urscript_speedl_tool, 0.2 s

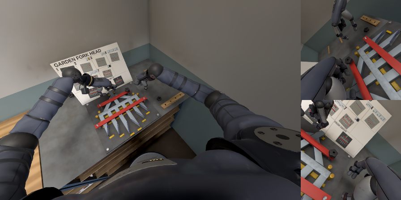R -51 513 454, 0 100 0, -63 0 78, 39, tips 15 20 125, 23 74 126, 7 74 125, -10 40 66, -21 39 60. L -265 515 398, 0 100 0, -83 0 -56, 20, tips 16 -22 106, 17 -71 108, 6 -43 74, -10 -40 66, -21 -39 59. Base. Head -14 56. Camera 1477, 0 83 56, 100 0 0

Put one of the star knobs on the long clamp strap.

speedl(in_tool([0.000, 0.000, 0.000, 0.00, 0.00, 0.00]), a=5) # right
rq_move(152) # right
set_thumb([0.000, 0.000, 0.000]) # right
set_index([0.000, 0.000, 0.000]) # right
set_middle([0.000, 0.000, 0.000]) # right
set_ring([0.000, 0.000, 0.000]) # right
set_little([0.000, 0.000, 0.000]) # right
speedl(in_tool([0.000, 0.000, 0.000, 0.00, 0.00, 0.00]), a=5) # left
rq_move(180) # left
set_thumb([0.007, 0.038, 0.053]) # left
set_index([0.003, -0.056, 0.060]) # left
set_middle([-0.003, -0.014, 0.083]) # left
set_ring([0.000, 0.000, 0.000]) # left
set_little([0.000, 0.000, 0.000]) # left
set_base([0.000, 0.000, 0.00])
set_head([0.00, 0.00])
